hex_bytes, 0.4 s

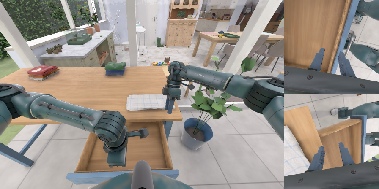R 135 401 371, -11 92 -38, 3 -38 -92, 36. L -71 437 162, 3 100 3, 3 3 -100, 36. Base. Head 0 39. Camera 1306, 0 63 78, 100 0 0

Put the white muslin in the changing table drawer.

89A6F47D59418117DEA1E8154B07D88248257E2A36800800800800800
